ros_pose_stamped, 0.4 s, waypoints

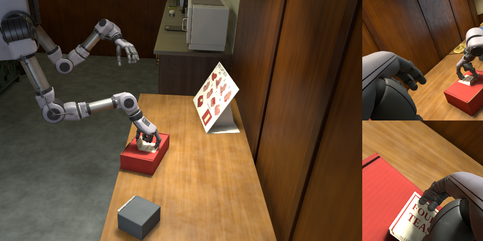R 513 -357 880, -10 6 -99, 85 -52 -11, 73, tips 16 5 125, 25 93 125, 5 92 124, -11 40 63, -27 38 57. L 512 74 1118, -4 -48 -88, -48 78 -40, 78, tips 15 0 125, 25 -93 125, 5 -93 125, -15 -93 122, -38 -93 107. Base. Camera 149 -1678 1763, 33 81 -49, 94 -35 5
right_pose: {position: {x: 0.5127, y: -0.3568, z: 0.8796}, orientation: {x: -0.871, y: -0.488, z: 0.026, w: 0.050}}
right_gripper: {position: 0.0728}
right_thumb: {thumb_x: 0.0155, thumb_y: 0.0051, thumb_z: 0.1249}
right_index: {index_x: 0.0248, index_y: 0.0934, index_z: 0.1251}
right_middle: {middle_x: 0.0050, middle_y: 0.0923, middle_z: 0.1245}
right_ring: {ring_x: -0.0114, ring_y: 0.0405, ring_z: 0.0633}
right_little: {little_x: -0.0271, little_y: 0.0378, little_z: 0.0568}
left_pose: {position: {x: 0.5120, y: 0.0737, z: 1.1179}, orientation: {x: 0.236, y: -0.940, z: 0.233, w: 0.080}}
left_gripper: {position: 0.0779}
left_thumb: {thumb_x: 0.0154, thumb_y: -0.0003, thumb_z: 0.1245}
left_index: {index_x: 0.0247, index_y: -0.0930, index_z: 0.1250}
left_middle: {middle_x: 0.0050, middle_y: -0.0933, middle_z: 0.1251}
left_ring: {ring_x: -0.0149, ring_y: -0.0930, ring_z: 0.1216}
left_little: {little_x: -0.0377, little_y: -0.0926, little_z: 0.1074}
base: {forward: 0.0000, left: 0.0000, turn_left: 0.000}

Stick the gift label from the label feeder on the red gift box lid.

right_pose: {position: {x: 0.5197, y: -0.3757, z: 0.8762}, orientation: {x: -0.871, y: -0.487, z: 0.026, w: 0.051}}
right_gripper: {position: 0.0756}
right_thumb: {thumb_x: 0.0155, thumb_y: 0.0021, thumb_z: 0.1249}
right_index: {index_x: 0.0245, index_y: 0.0929, index_z: 0.1259}
right_middle: {middle_x: 0.0050, middle_y: 0.0933, middle_z: 0.1255}
right_ring: {ring_x: -0.0114, ring_y: 0.0405, ring_z: 0.0622}
right_little: {little_x: -0.0271, little_y: 0.0378, little_z: 0.0566}
left_pose: {position: {x: 0.5118, y: 0.0743, z: 1.1176}, orientation: {x: 0.236, y: -0.940, z: 0.232, w: 0.080}}
left_gripper: {position: 0.0775}
left_thumb: {thumb_x: 0.0153, thumb_y: -0.0004, thumb_z: 0.1245}
left_middle: {middle_x: 0.0050, middle_y: -0.0930, middle_z: 0.1251}
left_ring: {ring_x: -0.0151, ring_y: -0.0928, ring_z: 0.1216}
left_little: {little_x: -0.0375, little_y: -0.0926, little_z: 0.1074}
base: {forward: 0.0000, left: -0.0001, turn_left: 0.000}
